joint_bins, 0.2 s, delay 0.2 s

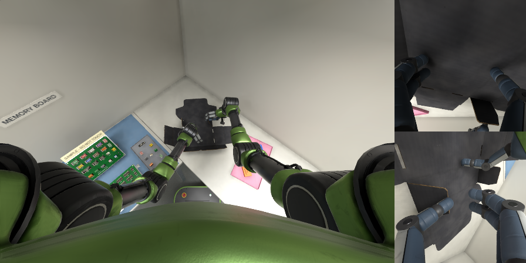R joints -2 25 58 7 -75 -94, 628 -82 90, 5 73 -68, -16 68 72, 23, tips 0 -19 142, 12 21 145, -12 21 145. L joints -26 6 75 -22 -44 -117, 532 -4 21, 8 -32 -94, 94 33 -3, 95, tips 0 57 146, 12 -57 147, -12 -55 147. Torso joints 812. Base. Head 0 63. Camera 92 1 938, 45 0 -89, 0 -100 0

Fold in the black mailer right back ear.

126 136 102 129 146 128 14 128 131 128 128 126 128 128 126 128 128 128 128 128 128 128 160 128 121 129 128 130 128 128 133 129 128 128 128 128 128 128
